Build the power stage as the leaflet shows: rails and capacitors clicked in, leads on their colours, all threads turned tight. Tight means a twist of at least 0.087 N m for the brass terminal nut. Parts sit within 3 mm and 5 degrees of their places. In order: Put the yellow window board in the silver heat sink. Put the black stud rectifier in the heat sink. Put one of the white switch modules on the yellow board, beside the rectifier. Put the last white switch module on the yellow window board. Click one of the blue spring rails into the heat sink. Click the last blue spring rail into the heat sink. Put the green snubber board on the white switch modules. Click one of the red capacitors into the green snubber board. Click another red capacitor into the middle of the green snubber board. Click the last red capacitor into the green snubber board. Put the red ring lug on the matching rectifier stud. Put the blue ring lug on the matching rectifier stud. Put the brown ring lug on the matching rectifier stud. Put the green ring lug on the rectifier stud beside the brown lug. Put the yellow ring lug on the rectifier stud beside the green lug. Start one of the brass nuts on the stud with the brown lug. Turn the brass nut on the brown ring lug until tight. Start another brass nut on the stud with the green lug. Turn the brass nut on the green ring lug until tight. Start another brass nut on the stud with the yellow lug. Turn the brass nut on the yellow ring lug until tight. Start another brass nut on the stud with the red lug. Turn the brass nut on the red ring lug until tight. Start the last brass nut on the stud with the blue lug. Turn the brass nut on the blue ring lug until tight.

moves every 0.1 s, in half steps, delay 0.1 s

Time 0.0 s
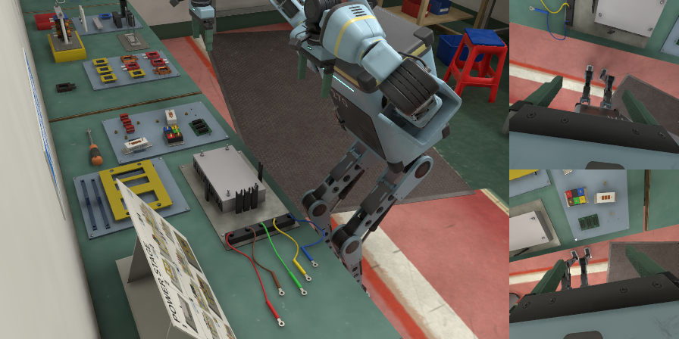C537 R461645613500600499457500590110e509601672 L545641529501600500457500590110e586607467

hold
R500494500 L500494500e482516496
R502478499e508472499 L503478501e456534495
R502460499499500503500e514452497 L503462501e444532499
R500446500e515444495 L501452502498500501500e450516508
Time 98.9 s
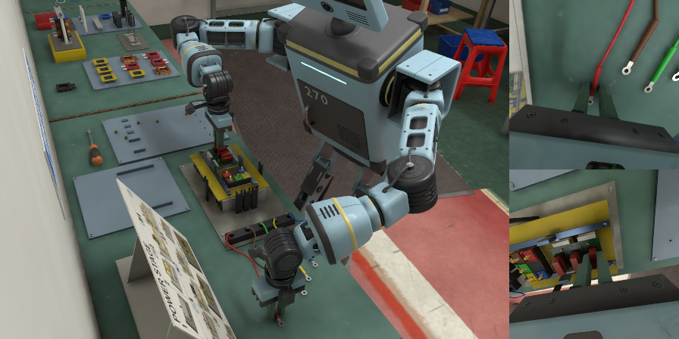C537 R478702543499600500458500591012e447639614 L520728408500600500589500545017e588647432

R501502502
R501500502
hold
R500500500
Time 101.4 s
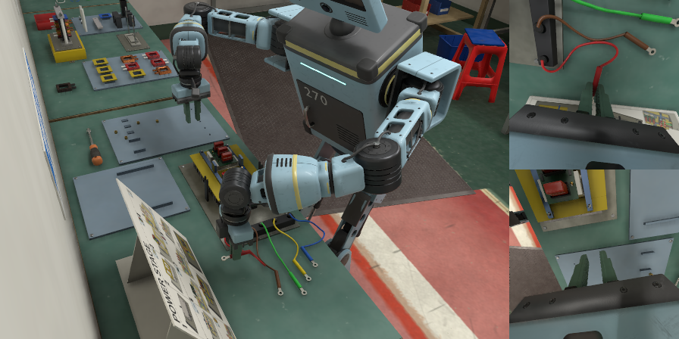C537 R454692567500600500423500436022e456635644 L493713443500600500519500402008e568640441

R459498538500408500500e518496532 L452492562500594500500
R457498539500408500500e518494532 L450490567500600500500
R465500532500426500500 L451490571500604500500
R478502523500448500500 L456490573499604498500
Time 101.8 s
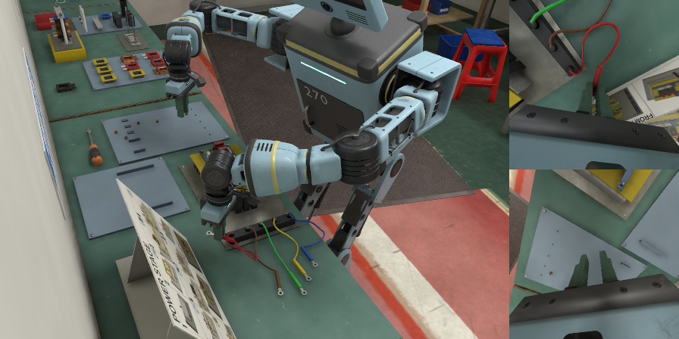C537 R445692576501600500480500402022e460635651 L481711460500600500439500421008e558640449

R489498510501472502500 L465484574499604498500
L472484576501604497500
L481484581503604497500
L488482583505602496500
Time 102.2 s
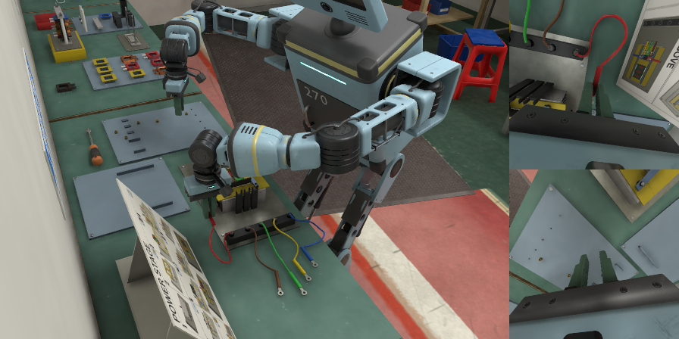C537 R444691576500600500488500401022e460635652 L476707475502600501403502477008e550640457

L498480588506604494500
L503478590506606494500
L507478591509604495500
L509478590511600496500
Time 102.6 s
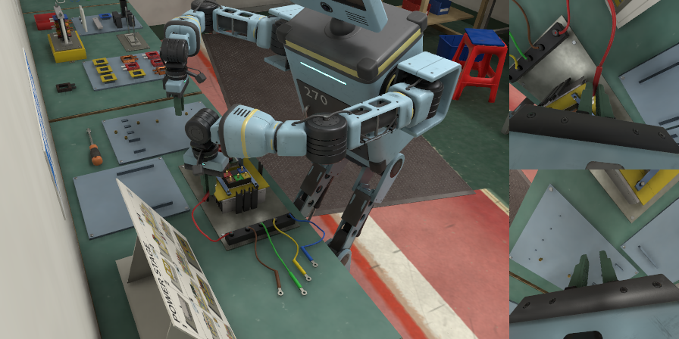C537 R444691576500600500488500401022e460635652 L477703494507600503416504554008e544638464

L508482576509586497500
L507488561508570497500
L503504539506544498500
L502520518504520499500
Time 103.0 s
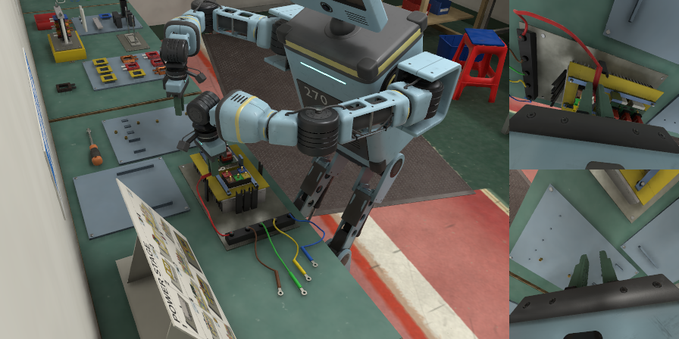C537 R444691576500600500488500401022e460635652 L478700508510599505454501589008e541638470

L501520504502506499500
L500508500
hold
hold
L502504506502502499500
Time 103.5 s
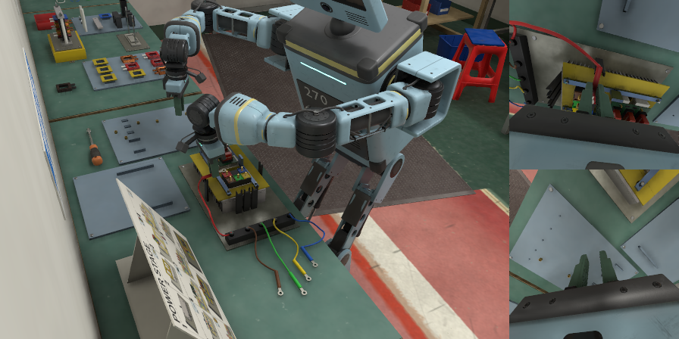C537 R444691576500600500488500401022e460635652 L478703508511599505457500590008e540640470

L505508509504502499500
L510508509
L511504507
L508504504499500503500e504492492
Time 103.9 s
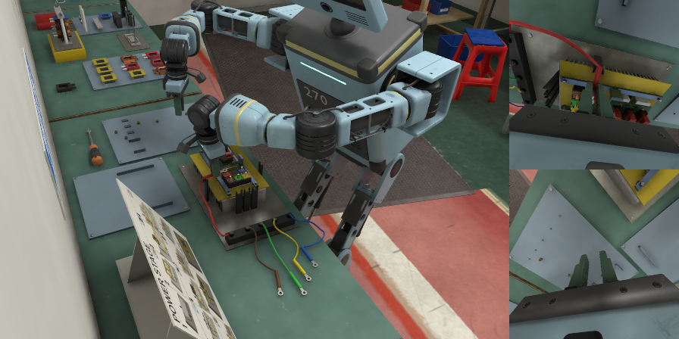C537 R444691576500600500488500401022e460635652 L480704510512599507458499591008e541641470

L503504501496500508500
L500506500495500510500
R500500500 L500512500494500513500
L499512498495500510500
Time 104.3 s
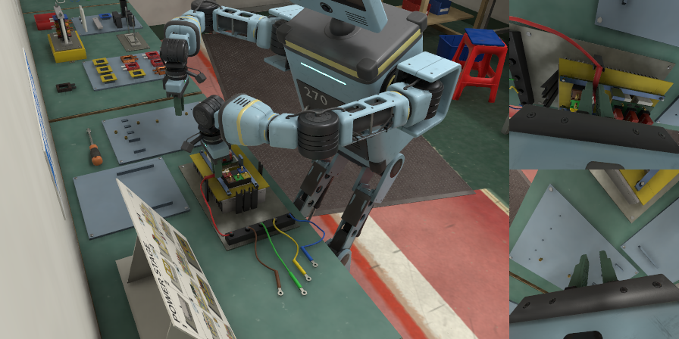C537 R444691576500600500488500401022e460635652 L480706510504600503458499591008e542640467

L500510500496500508500
hold
hold
hold
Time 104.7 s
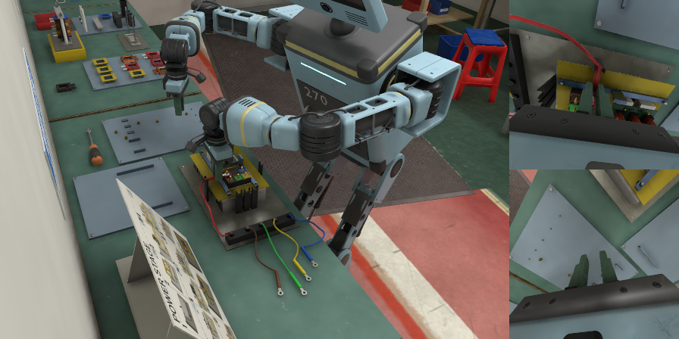C537 R444691576500600500488500401022e460635652 L480707511501600502458499591008e543640466

L500502500500500500510
L500502500500500500507
hold
hold
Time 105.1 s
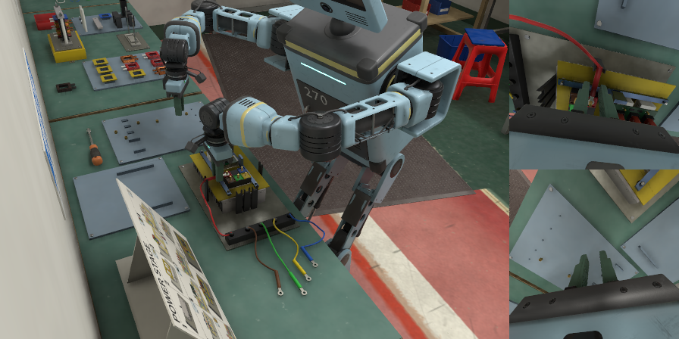C537 R444692576500600500488500401022e460635652 L480707510501600502458499591015e543640466

L500488500
L500468500
L503446497500492500500
L511432490500476500500
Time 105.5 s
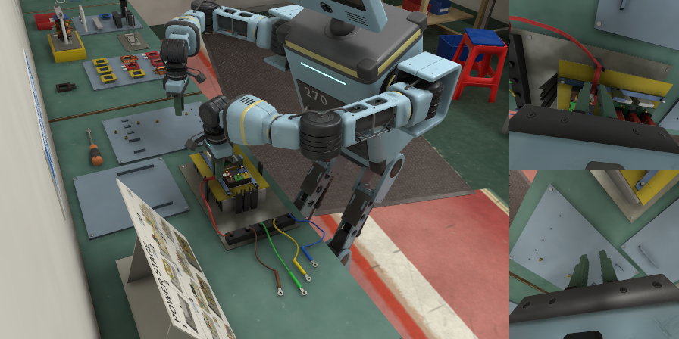C537 R444692576500600500488500401022e460635652 L480703510501600501457499590015e543636466

L522442479500452500500
L534470471500428500500
L542496464499410498500
L548514457499398498500
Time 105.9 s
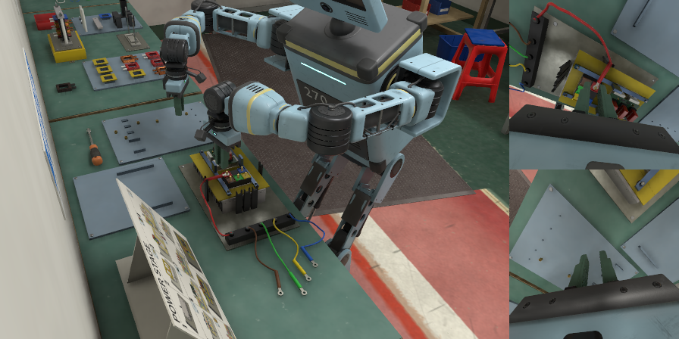C537 R444692576500600500488500401022e460635652 L486693505500600501423499564015e549631458

L549522454500394500500e544498452
L552524456502390499500e547500453
L550524456502390499500e546502458
L549524454500390500500
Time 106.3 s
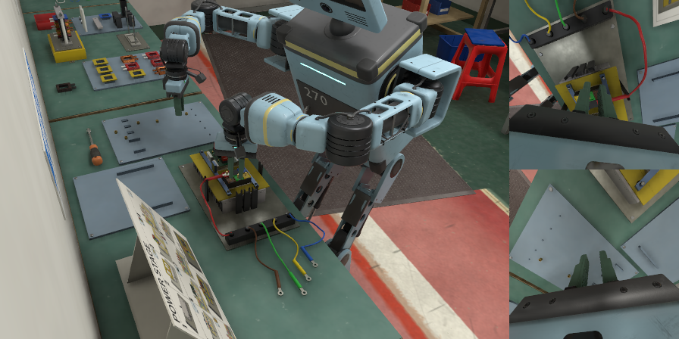C537 R444691576500600500488500401022e460635652 L497697496500600501401500489015e559631448

L549524454499392498500
L550522456499392498500
L550524456500392500500
L552524456500390500500e556506467
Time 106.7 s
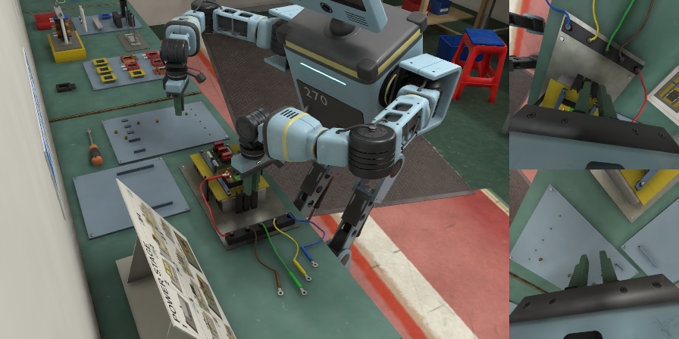C537 R444692576500600500488500401022e460635652 L509703484500600501449501414015e571633439

L550524456500392500500e554504472
L549522454500390500500e556508473
L550524456500392500500e559512475
L550524456499392498500e556514480
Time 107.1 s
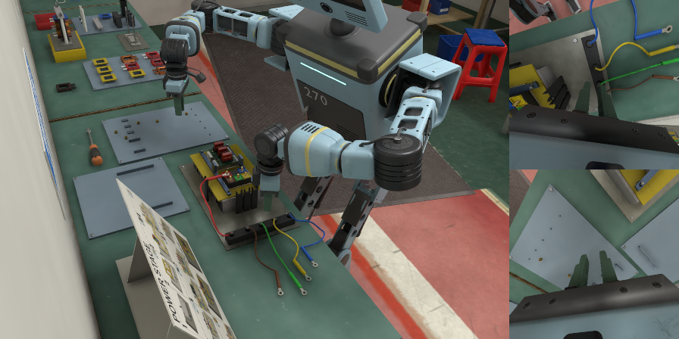C537 R444692576500600500488500401022e460636652 L519708476500600501518501402015e583635433

L550522456500390500500e563512479
L549524454500390500500e565512481
L550524456502392499500e563516486
L550522456500392500500e564512490
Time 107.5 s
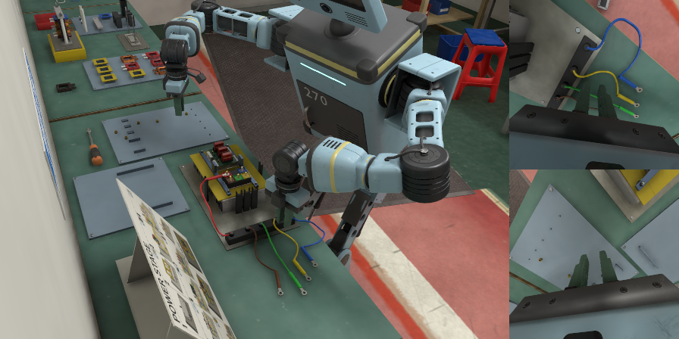C537 R444692576500600500488500401022e460636652 L530713466500600501585500447015e597638429

L550524456500394500500e561514493
L546524458500398500500e556512495
L540518464500414500500
L527510475500440500500
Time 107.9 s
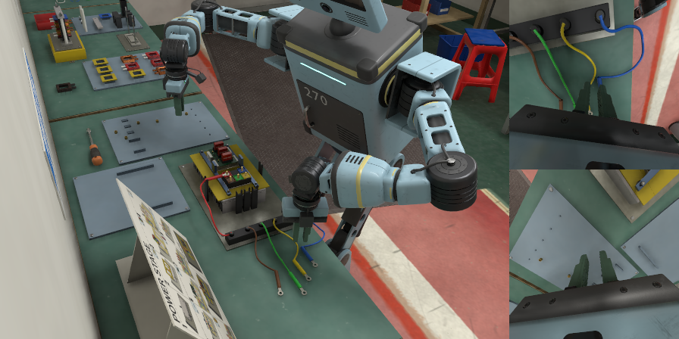C537 R444692576500600500488500401022e460636652 L540718456500600500597500522015e610641428

L514506486500466500500
L506504494499486498500
hold
L500500500500500500500
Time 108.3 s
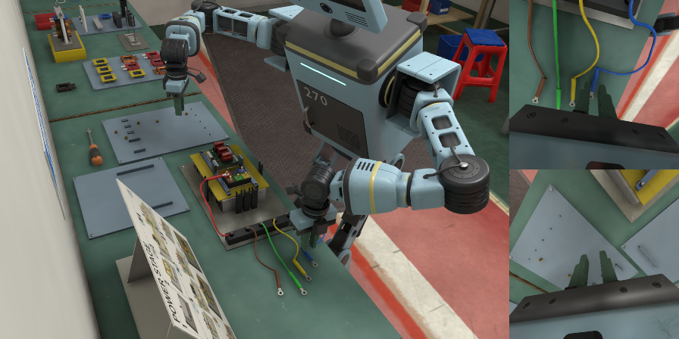C537 R444691576500600500488500401022e460636652 L543719454500600500590500543015e612642428

hold
L501508497
L505524492
L509534488
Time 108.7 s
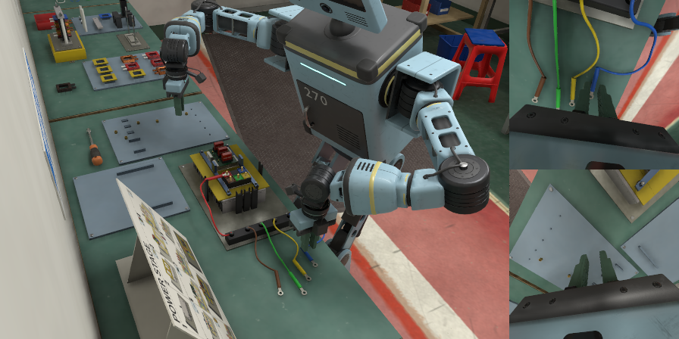C537 R444691576500600500488500401022e460636652 L544721453500600500590500543015e613643428

L505536492500498500500
L501528496
L499514498
hold
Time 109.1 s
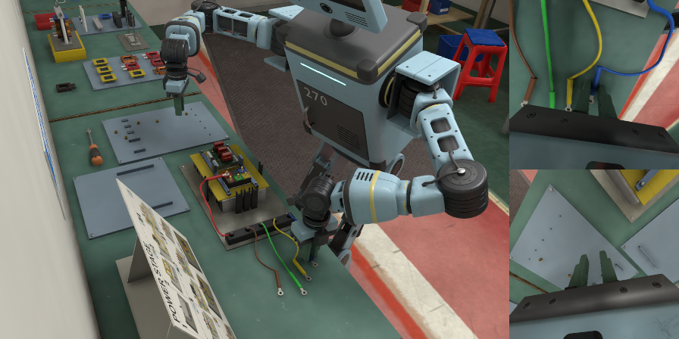C537 R444692576500600500488500401022e460636652 L544727452500600500590500544015e613645428

hold
L501500502500500500485
hold
L500500500
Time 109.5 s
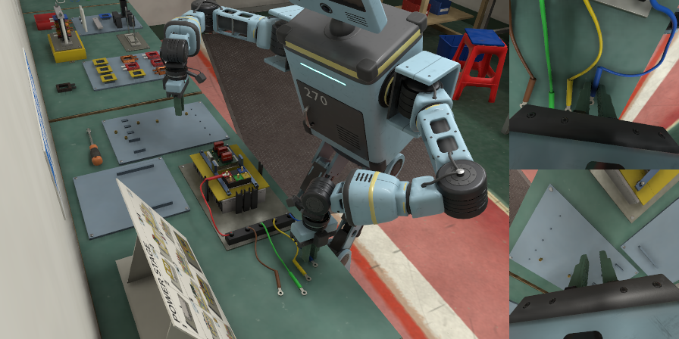C537 R444691576500600500488500401022e460636652 L544727452500600500590500544008e613645428

hold
L500496500
L500480500
L499458504500504500500
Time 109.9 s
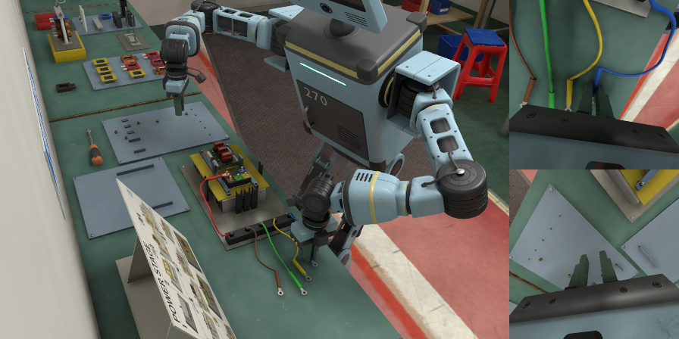C537 R444692576500600500488500401022e460636652 L544726452500600500590500544008e613645428

L495440521500514500500e499472498
L488434545500528500500e480468499
L479450578499550498500e453478500
L472472606499568498500e425488504
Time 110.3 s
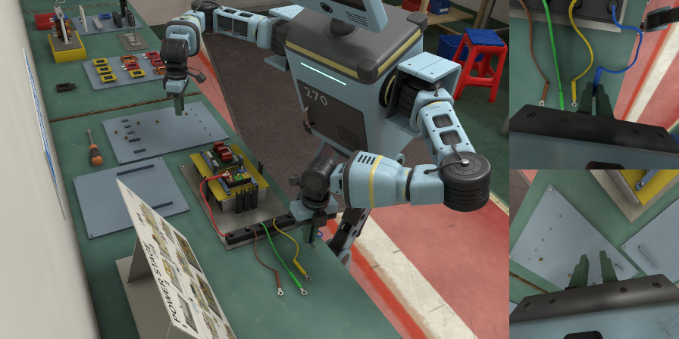C537 R444692576500600501488501401022e460635652 L542713461500600500597500523008e609639428

L466482619500578500500e404492511
L467486620500580500500e394496519
L461484621501578502500e386494531
L450480616499574503500e381490541
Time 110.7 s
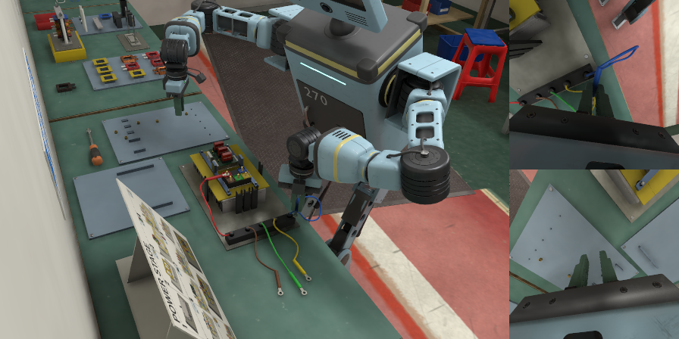C537 R444692576500600501488501401022e460636652 L535709488500600499593500464008e586638432

L439474609497570503500e381488554
L429472604498564505500e388486562
L419468595496556508500e399480568
L418470585495550508500e409482573
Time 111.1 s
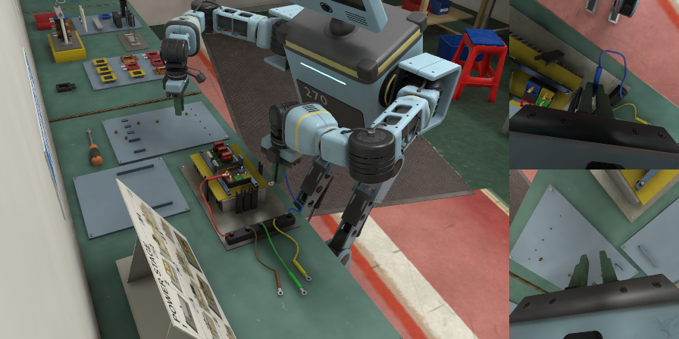C537 R444692576500600501488501401022e460635651 L520703510495600498565501424008e561634446

L428472571495542508500e431482563
L445484554496532506500
L465502532498520505500
L483518512
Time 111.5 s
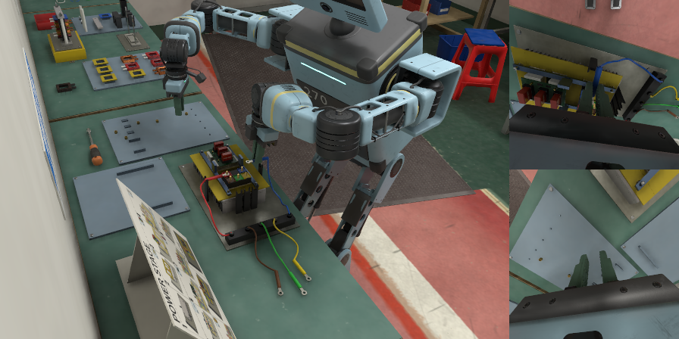C537 R444692577500600500488500401022e460635652 L508700523490599496544501410008e549632458

L494516502500502500500
L500506500
hold
hold
L497508499499498503500
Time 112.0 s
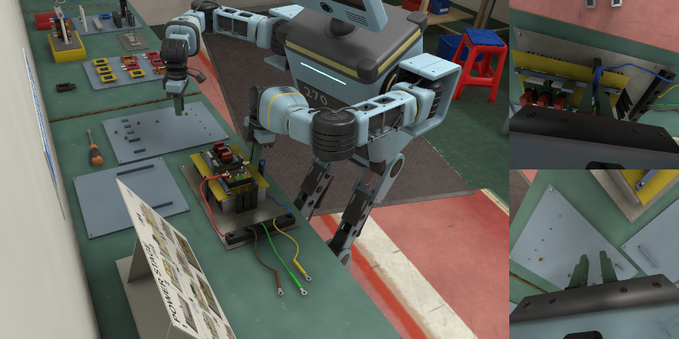C537 R444692576500600500488500401022e460635652 L507702523490599496543501410008e549633458

L495514498497498503500
L492512495
L489506493
L492504495501500496500
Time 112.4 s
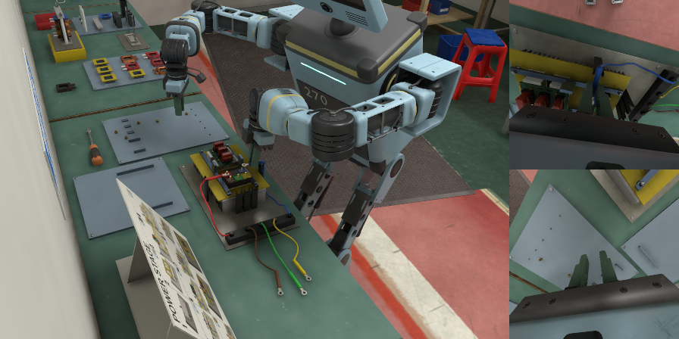C537 R444692576500600500488500401022e460635652 L505704523489599495544500410008e548634459

L497504499504500492500
L500508500507500489500
L502512499506500487500
L500512500505500490500
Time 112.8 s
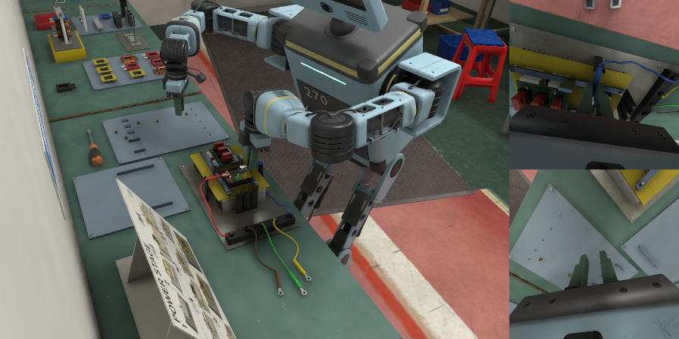C537 R444691576500600500488500401022e460635652 L505706522496600498544500410008e548637459

L501510502504500492500
L500506500
hold
L500502500
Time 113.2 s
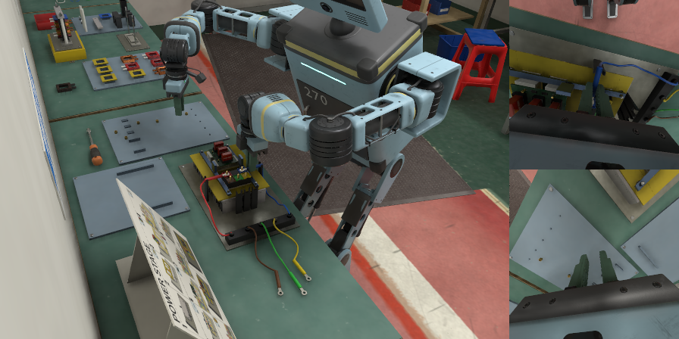C537 R444691576500600500488500401022e460635652 L505707522500600500544500410008e548638459

hold
L500502500500500500510
L500502500500500500507
hold
hold
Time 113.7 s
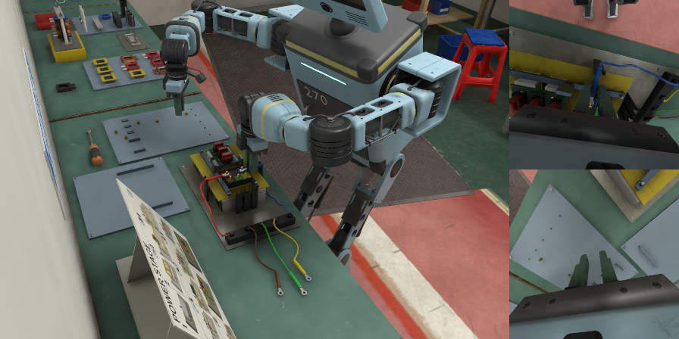C537 R444692576500600500488500401022e460635652 L505708522500600500544500410015e548638459

L500496500
L502480499
L502464495500498500500
L504462475500490500500
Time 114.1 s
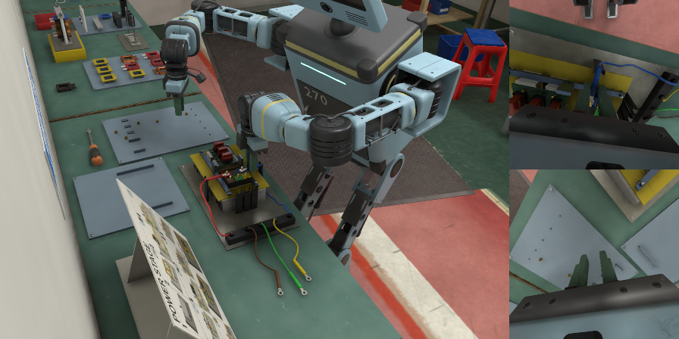C537 R444691576500600500488500401022e460635652 L505704522500600500544500410015e548636459

L508470452500480500500
L516488422502470499500
L523504398500462500500
L524510385500456500500e575496437
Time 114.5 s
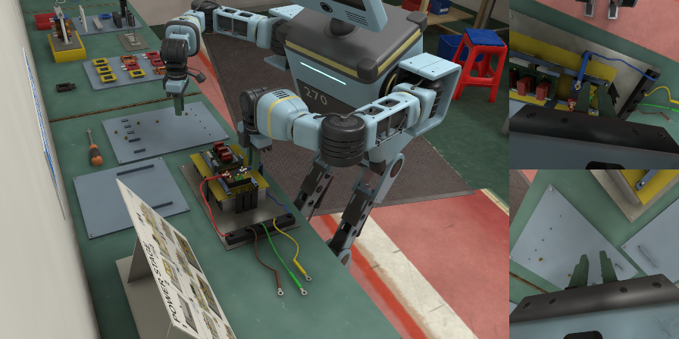C537 R444692576500600500488500401022e460635652 L508700506500600500563500422015e559634448

L523512381500454500500
L525512380500452500500
L525512380500452500500
L526512378500454500500
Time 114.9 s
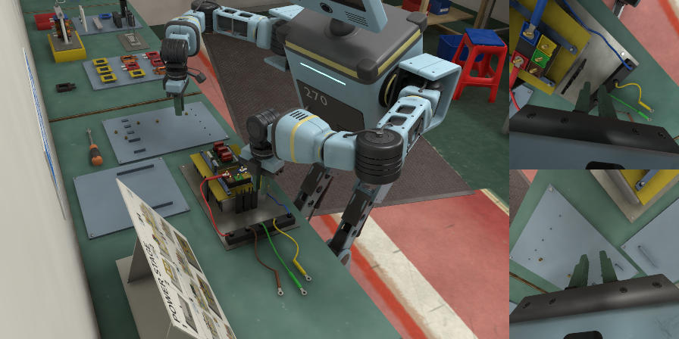C537 R444691576500600500488500401022e460635652 L513703483500600501584500445015e576635436

L526512378500454500500
L525512380500454500500e564500477
L525512380498452501500
L524512383498454501500
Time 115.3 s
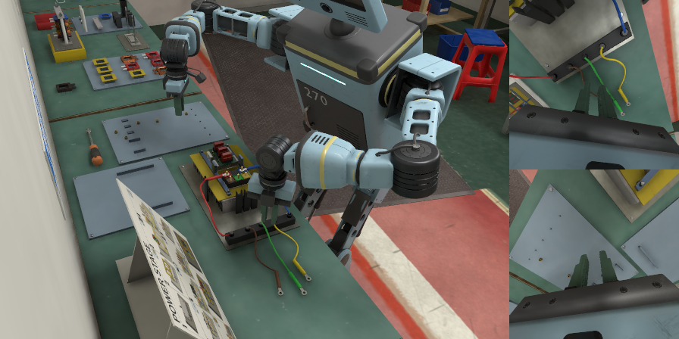C537 R444692576500600500488500401022e460636652 L518706456500600501598500478015e591636431

L523516387500456500500
L519536410500466500500
L514552438497476499500
L507554466497486499500
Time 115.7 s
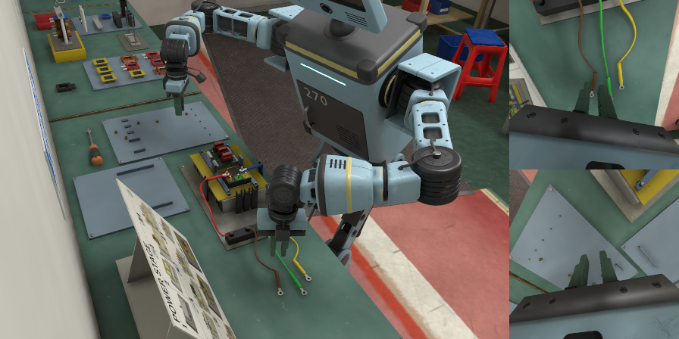C537 R444691576500600500488500401022e460636652 L522712435500600501600500507015e598640429

L502542489
L500524500
hold
hold
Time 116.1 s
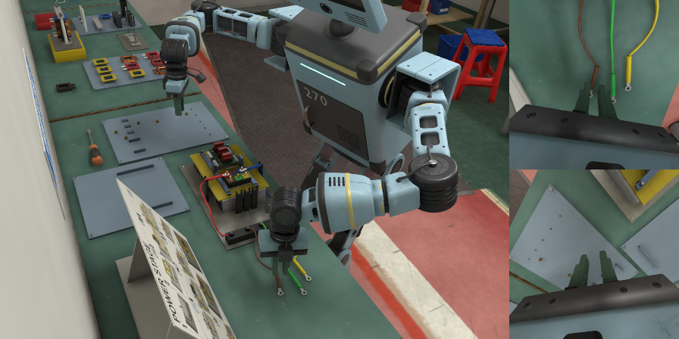C537 R444691576500600500488500401022e460636652 L523719432500600500599500512015e597643429

L500500500
L499504498
L500516494
L500532489
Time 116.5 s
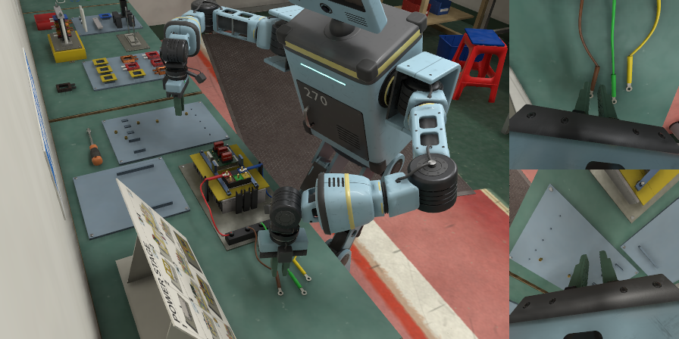C537 R444691576500600500488500401022e460636652 L523720431500600500599500511015e597643430

L502538489e492512503
L500536494
L501522497
hold
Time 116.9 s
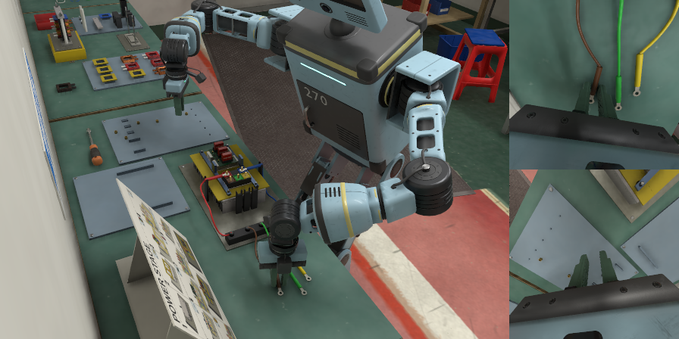C537 R444692576500600500488500401022e460636652 L523728430500600500599500511015e596646430

hold
hold
L498498501500500500485
hold
L500500500
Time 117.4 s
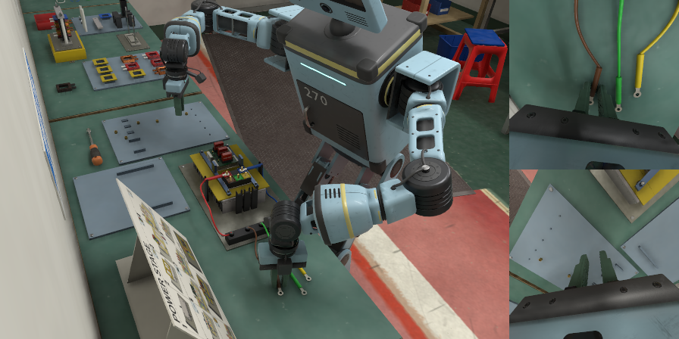C537 R444692576500600500488500401022e460636652 L523727430500600500599500511009e596646430

hold
L500498500
L500480500500502500500
L499460503500506500500
L492450518503520501500
